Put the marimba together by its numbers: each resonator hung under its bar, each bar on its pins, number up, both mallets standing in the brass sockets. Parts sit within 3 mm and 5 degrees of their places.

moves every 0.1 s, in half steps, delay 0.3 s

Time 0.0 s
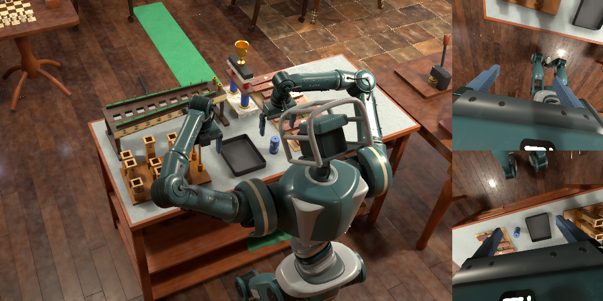C545 R555811581500600500408500461110e627769599 L487800537500600499592501539110e470760466

hold
R500496500 L500496500
R500484500e500484500 L500484500e500484500
R500470500e500468500 L500470500e500468500
R500458500e500460500 L500458500e500460500
R500450500e499458497 L500450500e502456501
R500450500e499456497 L500450500e502456501
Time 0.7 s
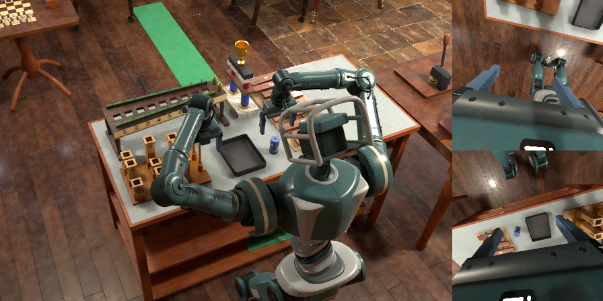C545 R555807581500600500408500461110e627766599 L487796537500600499592501539110e470757466

R500458500e500458500 L500458500e500458500
R500460500e500458500 L500460500e500458500
R500462500e500460500 L500462500e500460500
R500460500e500460500 L500460500e500460500
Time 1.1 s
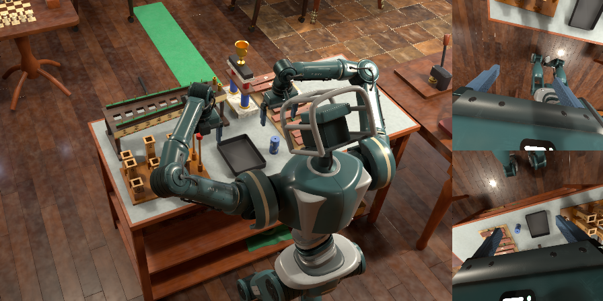C545 R555797581500600500408500461110e627756599 L488785537499600499592501539110e471747466

R500460500e500460500 L500460500e500460500
R500462500e500460500 L500462500e500460500
R500464500e500462500 L500464500e498462499
R500470500e501464503 L500470500e496464499
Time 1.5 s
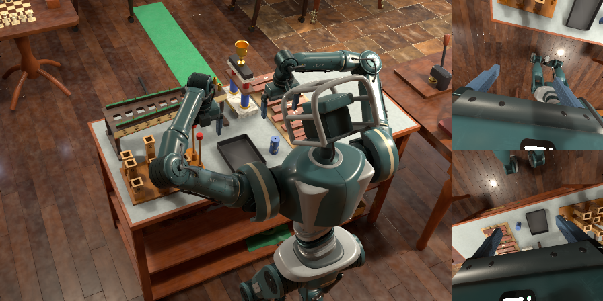C545 R555788581500600500408500461110e627747599 L487776537500600499592501539110e471738466

R500484500e501476503 L500484500e496476499
hold
hold
R500498500 L500498500
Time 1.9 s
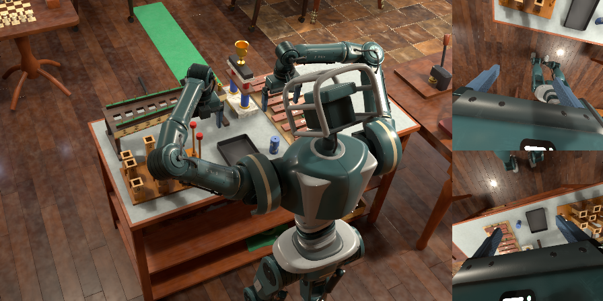C545 R555782581500600500408500461110e627739599 L488770537499600499592501539110e470731466

hold
hold
B501501503
B503503512
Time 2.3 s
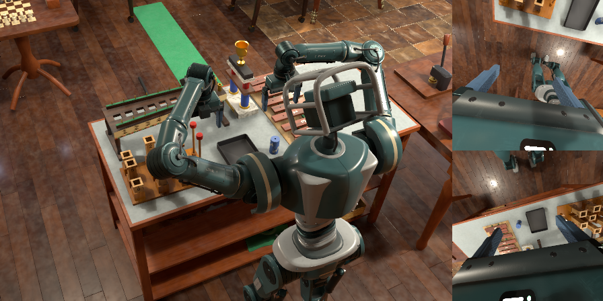C545 R555782581500600500408500461110e628739599 L488770537500600499592501539110e470731466

B505506525
B508508538
B510511549
B512514558
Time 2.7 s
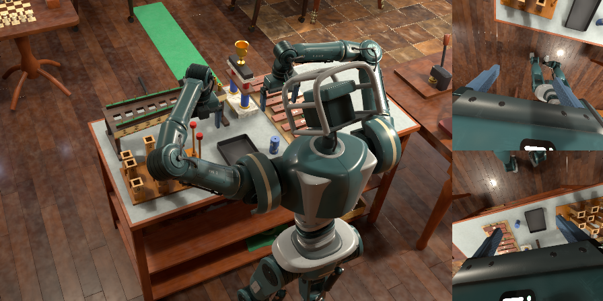C545 R551782581500600499409500458110e622739601 L485770534499600499590501543110e470731462

B514516566
B515517571
B515517573
B514517573
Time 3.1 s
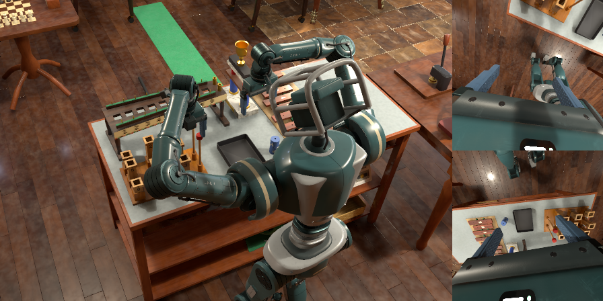C545 R529782575500600500418500442110e596739608 L472770518500600499582501558110e470731444

B514517571
B513516566
B512514559
B510511550
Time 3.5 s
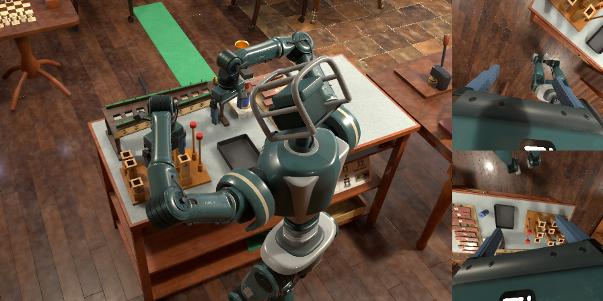C545 R501782562500600500435500424110e561739611 L460770492500600499565501576110e476731423

B508508539
B506506527
B503503514
B502501507
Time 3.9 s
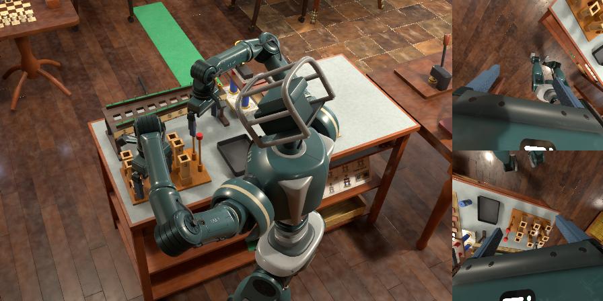C545 R487782552500600500446500416110e537739608 L456770477500600499554500584110e482731408

B504500512
B509500524
B513500537
B517500549
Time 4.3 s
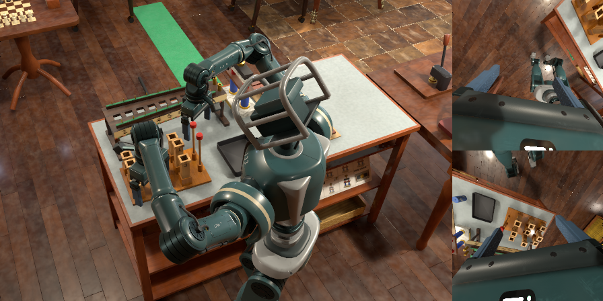C545 R483781549500600500450500413110e531739607 L456770473500600499550501587110e485731406

B521500559
B524500566
B525500570
B526500573
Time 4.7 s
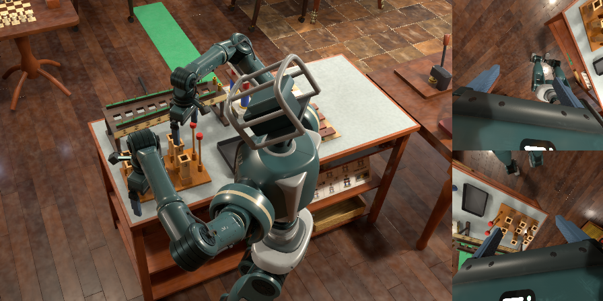C545 R469782540500600500465500406110e510739605 L455770461500600499535501594110e493731400

B526500574
B525501572
B524501567
B521500561
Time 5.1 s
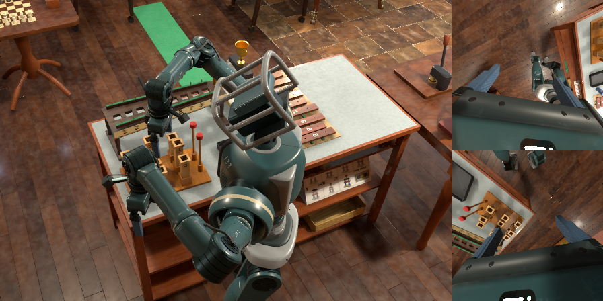C545 R454782527500600500484500401110e477739598 L455770446500600499516501599110e507731393

B518500553
B515500543
B511500531
B506500518
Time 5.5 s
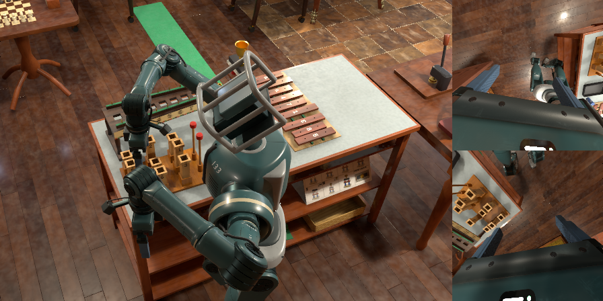C545 R442782511501600500503500400110e452739585 L459770432500600499497501600110e520731390

hold
hold
hold
hold
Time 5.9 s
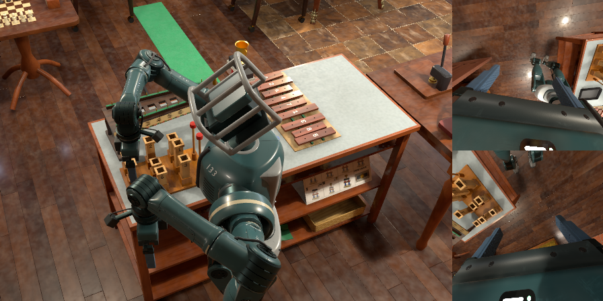C545 R439782505501600500509500400110e444739579 L461770427500600499490501600110e524731389

hold
hold
hold
R498490523500508500460
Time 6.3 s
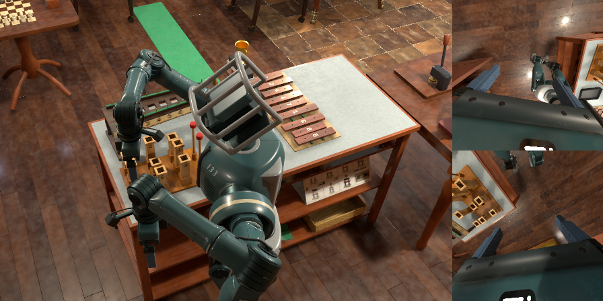C545 R439782505500600500509500400110e444739580 L461770427500600499490501600110e524731389

R494480549500516500460
R490484582500524500460
R487494608500530500460
R485500623500532500468e542520608
R486502625500534500500e552522605
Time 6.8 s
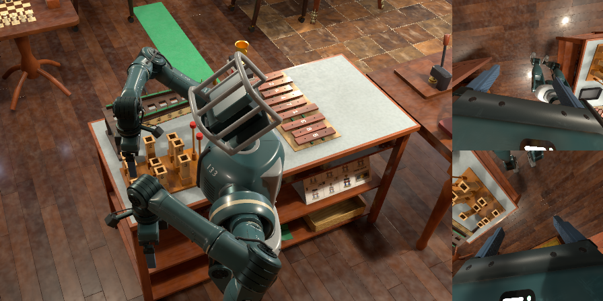C545 R439779513500600500501500400092e447740589 L461770427500600499490501600110e524731389

R492510623501534498500e555532598
R497520619503534499500
R505534615502534501500
R514548610500534500500
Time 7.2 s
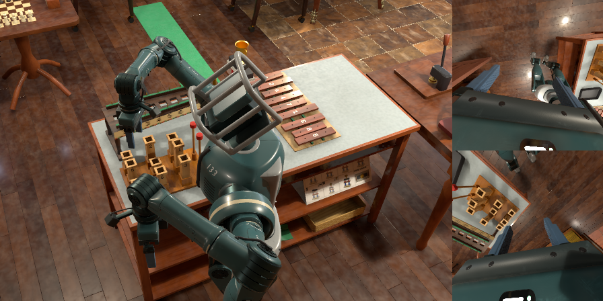C545 R436779540500600499475499403057e458746613 L461770427500600499490501600110e524731389

R525564602501534498500
R533574592503534499500
R540582581502534501500
R544586577502534501500
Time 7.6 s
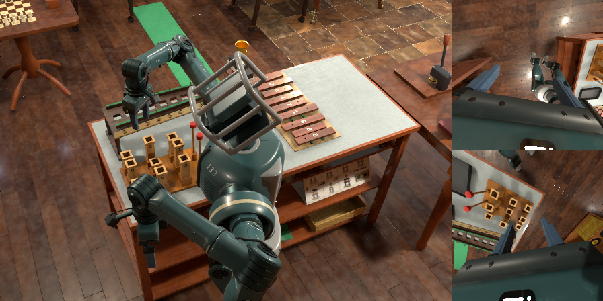C545 R438788565500600499451499413056e473759631 L461770427500600499490501600110e524731389

R544588577500534500500
R544588577501534498500
R544588575501534498500e616562510
R544588575500534500500
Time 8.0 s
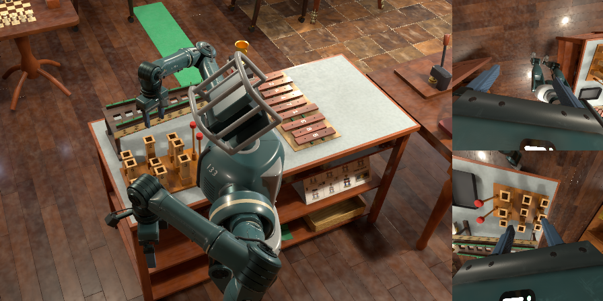C545 R447807583500600500430499429056e496775641 L461770427500600499490501600110e524731389

R539586566502532501500
R534584556503528499500
R519566533500518500500e552514488
R506544513500510500500e519508494
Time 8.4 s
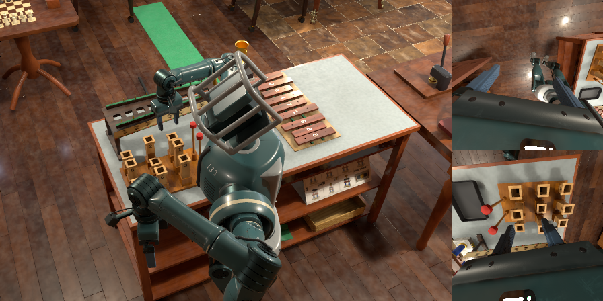C545 R457826600500600499414500450056e521787641 L461770427500600499490501600110e524731389

R499522502
R500506500
hold
hold
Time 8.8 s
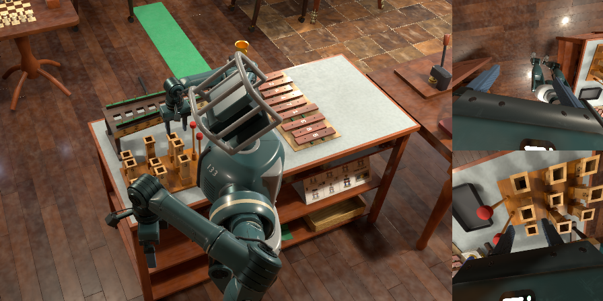C545 R461839606501600500408500460056e528789639 L461770427500600499490501600110e524731389

hold
R502532494
R504560491
R502554494501498503500
R501536498
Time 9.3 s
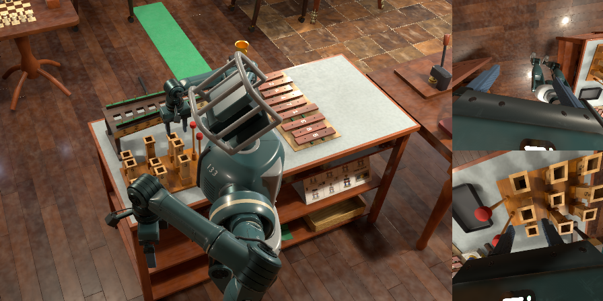C545 R461840606500600500408500461056e528788639 L461770427500600499490501600110e524731389

R501528498500500500500e497502501
R500526500e496506500
R499516502e498504499
Re500498500
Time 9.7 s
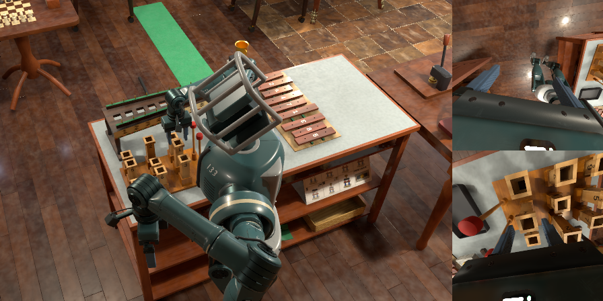C545 R462852605500600500408500460056e528787640 L461770427500600499490501600110e524731389

R500500500
hold
hold
R500500500500500500477
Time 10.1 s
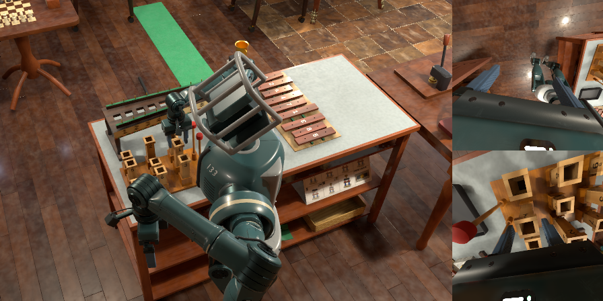C545 R462854605500600500408500460056e527787640 L461770427500600499490501600110e524731389

hold
hold
hold
hold
hold
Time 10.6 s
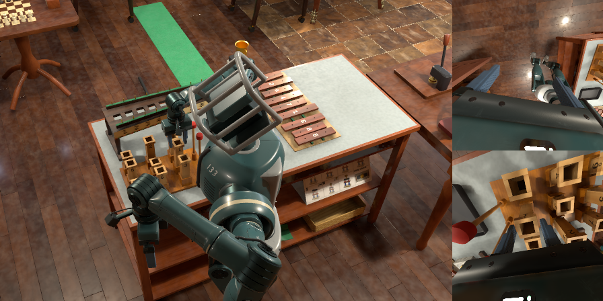C545 R462854605500600500408500460042e527787640 L461770427500600499490501600110e524731389

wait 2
R500474500
R500444500
R501416498500502500500e510512497
R500396500500508500500e496512499
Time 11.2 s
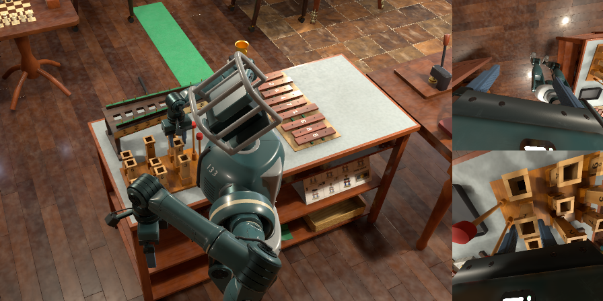C545 R462852605500600500408500460041e528787640 L461770427500600499490501600110e524731389

R492390505500524500500e479502505
R481396512501540498500e462482511
R464408521501546498500
R451424528500546500500
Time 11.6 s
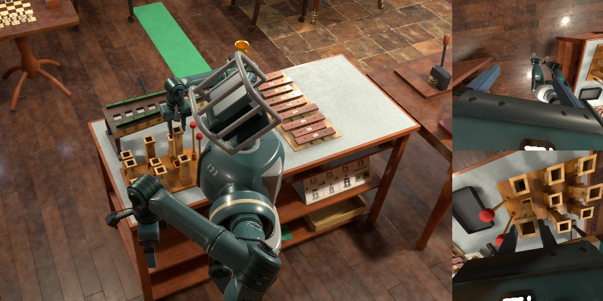C545 R460828606499600500404499472041e527789640 L461770427500600499490501600110e524731389

R432440538500548500500
R420456547500548500500
R409472553500550500500
R406482556500552500500
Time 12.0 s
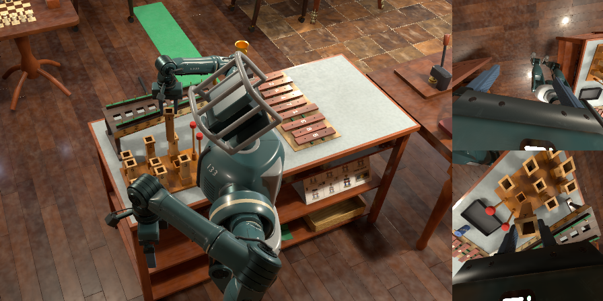C545 R450813612500600500400500504041e515783642 L461770427500600499490501600110e524731389

R403486557502552501500
R403488557502550501500
R401488557501550503500
R401488558501552503500
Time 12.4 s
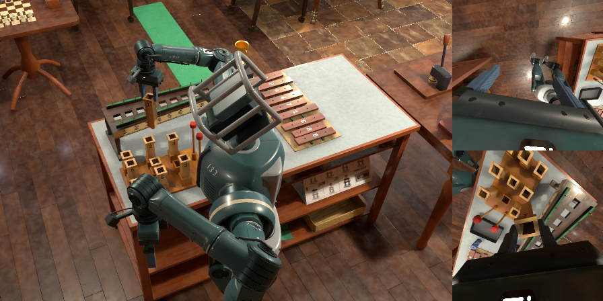C545 R430808624501600500409501542041e499777642 L461770427500600499490501600110e524731389

R403490559502552501500e416468468
R406492556502550501500e417466460
R419500548504544501500
R438514539504534501500
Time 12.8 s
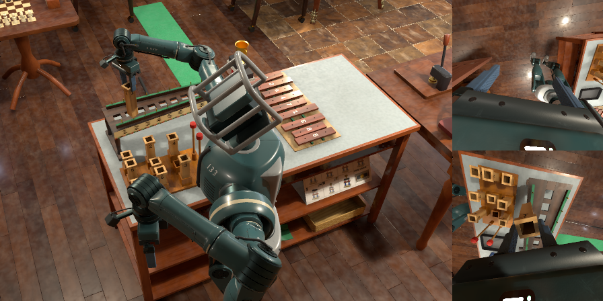C545 R409806637501600499432502574041e481771636 L461770427500600499490501600110e524731389

R465526523504520501500
R488530510502508501500
R499520504
hold
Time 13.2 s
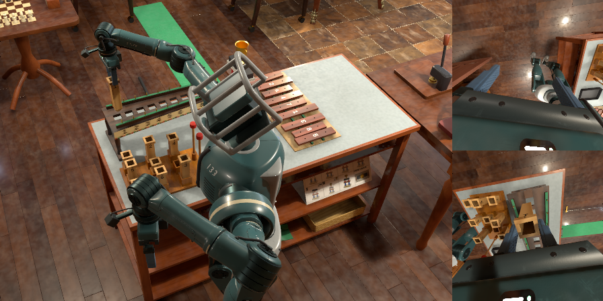C545 R395808645501600500453501589041e467768629 L461770427500600499490501600110e524731389

hold
hold
hold
R498508499502500501500
R494516498
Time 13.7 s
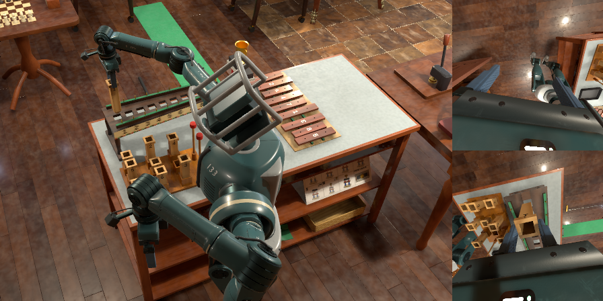C545 R395811645500600500454500589041e467769629 L461770427500600499490501600110e524731389

R496522499502500501500
R498524499
R502526501
R500530500
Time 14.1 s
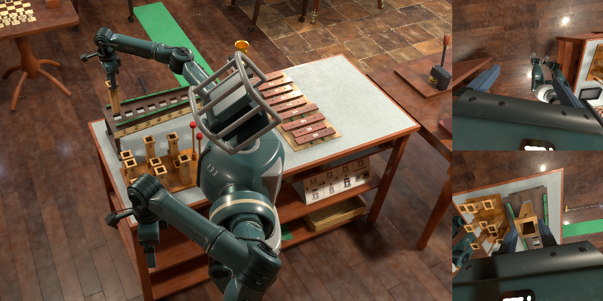C545 R394814645500600501454499589041e467770629 L461770427500600499490501600110e524731389

R500536500
R499542502
R499558502
R497572501
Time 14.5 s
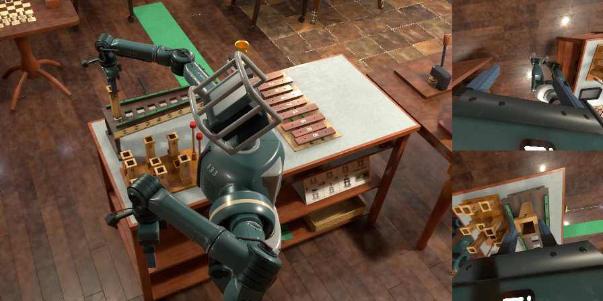C545 R394820645500600501454499589041e468772630 L461770427500600499490501600110e524731389

R497578501
R497580501
R497580501
R497576501
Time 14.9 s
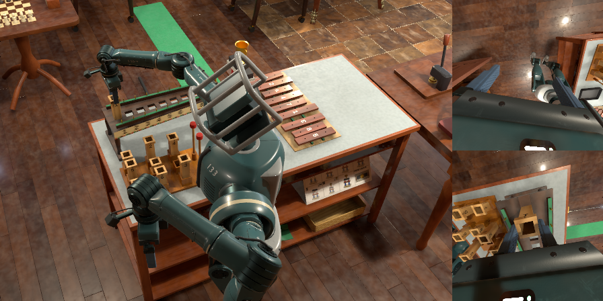C545 R394836645500600501454499589041e468777630 L461770427500600499490501600110e524731389

R497558501
R497536501
R497520501
R497512501
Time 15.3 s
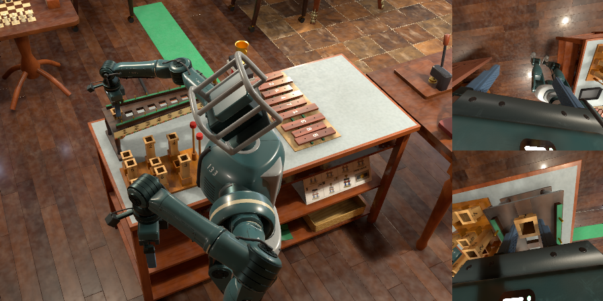C545 R394852645500600501454499589041e466782629 L461770427500600499490501600110e524731389

hold
hold
hold
R497500501502500501510
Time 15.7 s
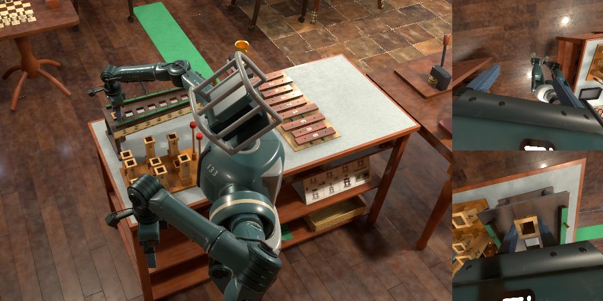C545 R394855645500600501454499589041e466783629 L461770427500600499490501600110e524731389

R497500501502500501509
hold
hold
R500486500
R500460500
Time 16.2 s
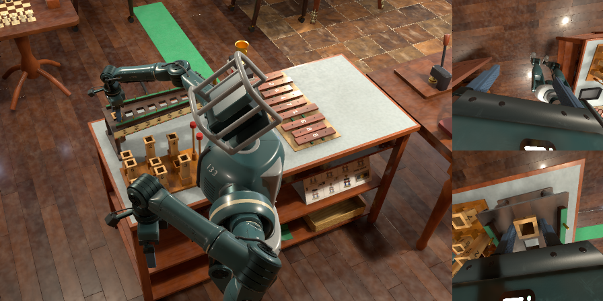C545 R394855645500600501454499589050e466783629 L461770427500600499490501600110e524731389

R508446495500512500506
R522450483500534500500e530474522
R532464472498548499500
R539480466498552499500
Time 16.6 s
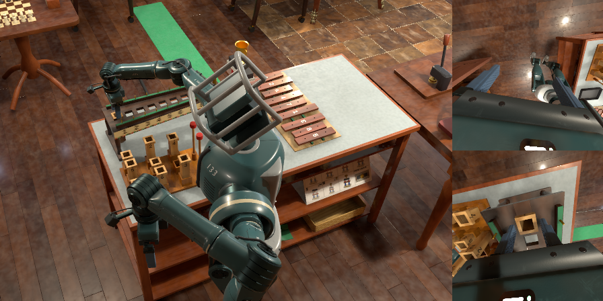C545 R394847645500600502457498590050e468781630 L461770427500600499490501600110e524731389

R542492463500552500500
R545496460500554500500
R545498460498554499500
R544500459498554499500
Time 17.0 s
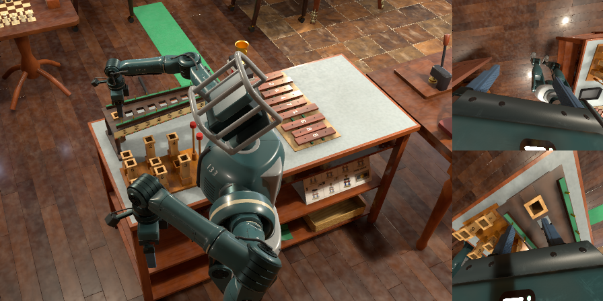C545 R403842637500600502494498600056e478778636 L461770427500600499490501600110e524731389

R544502459498554499500
R545502460500554500500
R545500460500554500500
R545500461498554499500
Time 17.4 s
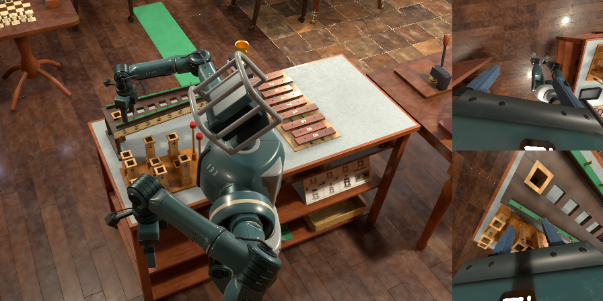C545 R412842628500600501535499594056e487778639 L461770427500600499490501600110e524731389

R545502461498554499500
R544504459500554500500
R540510462500552500500
R536518467498550499500
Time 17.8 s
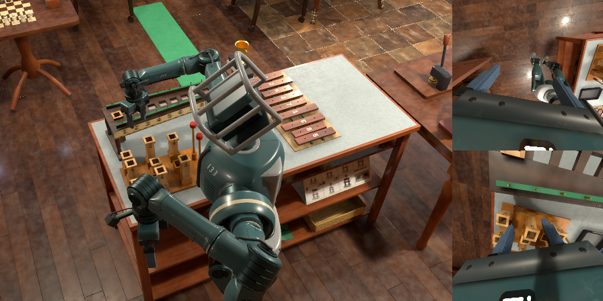C545 R423842619500600501570500571056e494779641 L461770427500600499490501600110e524731389

R526524478498538499500
R512530490500520500500
R503526497
hold
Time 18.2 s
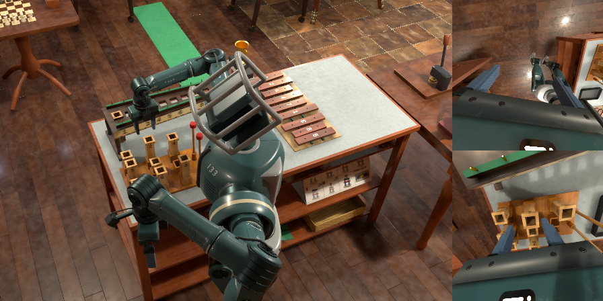C545 R430845612500600501591500542056e498779642 L461770427500600499490501600110e524731389

hold
hold
hold
hold
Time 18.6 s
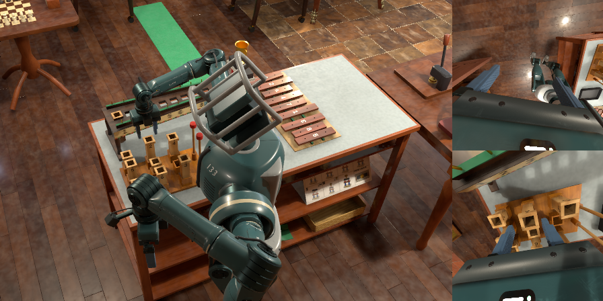C545 R431849611500600501592500540056e498779642 L461770427500600499490501600110e524731389

R503520499498500499500
R505538498
R504538500
R502530501
R500516500
hold
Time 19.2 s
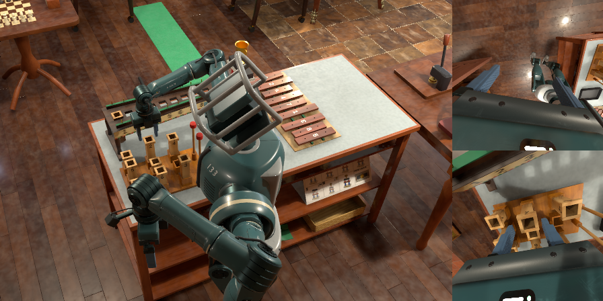C545 R431854611500600500592500540056e497779641 L461770427500600499490501600110e524731389

hold
R500500500500500500477
hold
hold
hold
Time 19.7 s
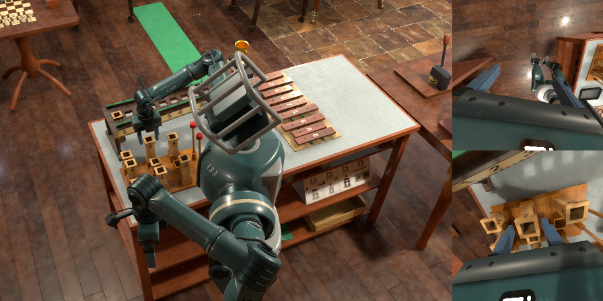C545 R431857611500600500592500540056e497780641 L461770427500600499490501600110e524731389

hold
hold
hold
hold
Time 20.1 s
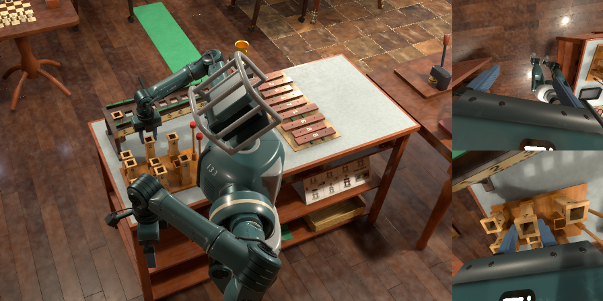C545 R431857611500600500592500540041e497780641 L461770427500600499490501600110e524731389

R500474500
R500444500
R500414500500498500500
R500398500500490500500
R495404502498472499500
R485418507498456499500
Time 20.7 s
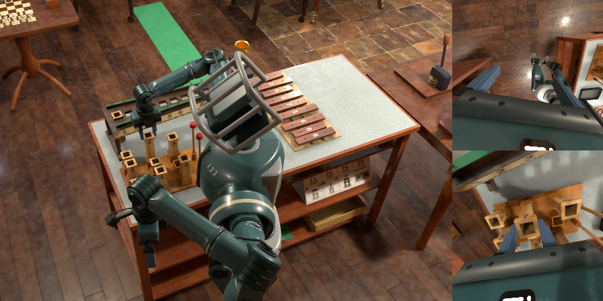C545 R431845611500600500591500540041e499779642 L461770427500600499490501600110e524731389

R470430510500448500500
R458436514500448500500
R448444519500448500500
R442452523502448501500e447484486 Le502500501
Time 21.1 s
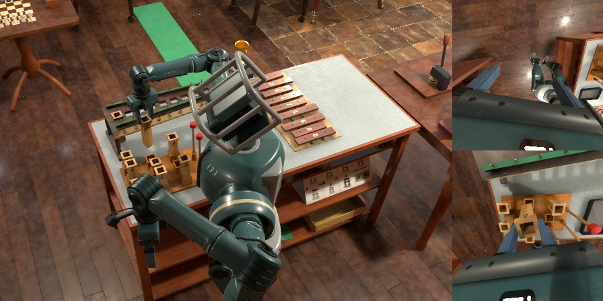C545 R428826612500600499576501565041e498778641 L461770427500600499490501600110e524731389

R438458528502448501500e448480485
R440462535502448501500e449484483
R447470544500446500500e457488484
R455474556499446502500e469486486
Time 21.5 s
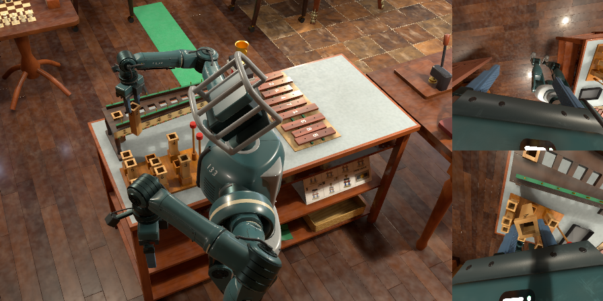C545 R415815618500600500544500590041e486775639 L461770427500600499490501600110e524731389

R470482568501448503500
R484490575501448503500
R496498578500448500500
R502504578502448501500
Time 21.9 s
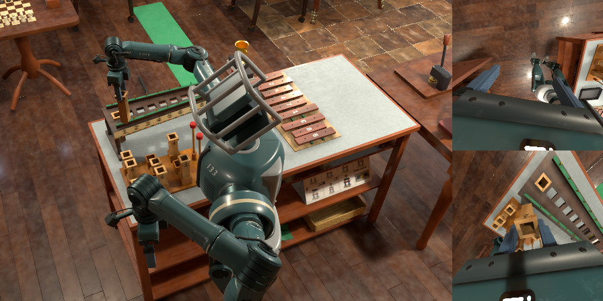C545 R405809632500600499500501600041e479772636 L461770427500600499490501600110e524730389

R503512570502450501500
R504520557502458501500
R502528533500474500500
R501530513500488500500
